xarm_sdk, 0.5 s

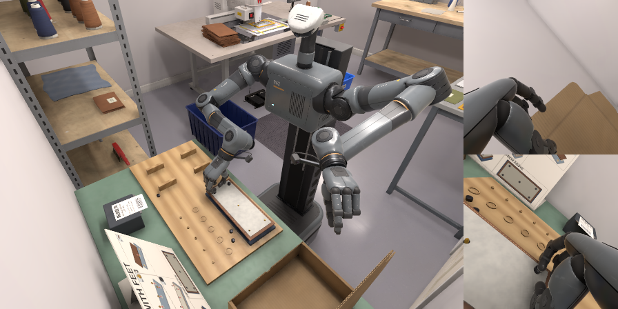R 552 14 48, 6 0 -100, 100 -5 6, 6, tips 18 29 107, 25 61 108, 6 43 74, -13 40 67. L 575 495 345, 47 51 -72, -49 -53 -70, 29, tips 17 -15 124, 26 -78 125, 6 -44 75, -13 -40 67. Base. Camera 997 610 884, -50 -56 -66, -74 67 -1
right.set_servo_cartesian([551.7, 13.9, 48.4, 176.6, -0.4, 87.4])
right.set_gripper_position(57)
right.move_thumb(17.5, 29.4, 107.3)
right.move_index(25.3, 61.2, 108.2)
right.move_middle(5.6, 43.5, 74.3)
right.move_ring(-13.1, 40.1, 66.7)
left.set_servo_cartesian([575.2, 495.1, 344.7, -135.8, 0.1, -42.7])
left.set_gripper_position(258)
left.move_thumb(16.5, -15.1, 123.7)
left.move_index(26.3, -77.8, 125.3)
left.move_middle(5.6, -43.6, 75.2)
left.move_ring(-13.1, -40.1, 66.8)
base.move(0.0, 0.0, 0.0)

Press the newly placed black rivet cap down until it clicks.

right.set_servo_cartesian([571.8, -6.7, 78.0, 178.1, 0.2, 85.5])
right.set_gripper_position(123)
right.move_thumb(17.5, 27.4, 107.2)
right.move_index(26.2, 70.9, 112.2)
right.move_middle(5.6, 44.0, 73.7)
right.move_ring(-13.1, 40.1, 66.8)
left.set_servo_cartesian([578.2, 495.2, 343.3, -135.9, 0.2, -42.7])
left.set_gripper_position(260)
left.move_thumb(16.6, -14.9, 123.7)
left.move_index(26.6, -77.8, 125.2)
left.move_middle(5.6, -43.7, 75.3)
left.move_ring(-13.1, -40.1, 66.9)
